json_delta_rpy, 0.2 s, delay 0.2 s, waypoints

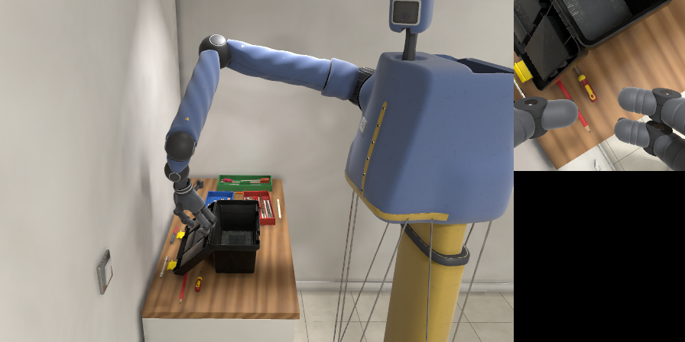R 710 -68 270, -22 -24 -94, -73 68 0, 32, tips 0 -30 158, 15 25 160, -15 25 160. Base. Camera 718 1294 1061, -14 -91 -39, -99 15 1

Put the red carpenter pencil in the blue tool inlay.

{"arm": {"position": {"x": 14.7, "y": 2.5, "z": -21.7}, "rotation": {"roll": 3.1, "pitch": -2.7, "yaw": -29.2}, "grip": 0.13, "thumb": {"thumb_x": 0.0, "thumb_y": 7.3, "thumb_z": 0.1}, "index": {"index_x": 0.0, "index_y": -5.0, "index_z": 0.0}, "middle": {"middle_x": 0.0, "middle_y": -5.0, "middle_z": 0.0}}, "base": {"forward": 0.0, "left": -0.1, "turn_left": 0.0}}
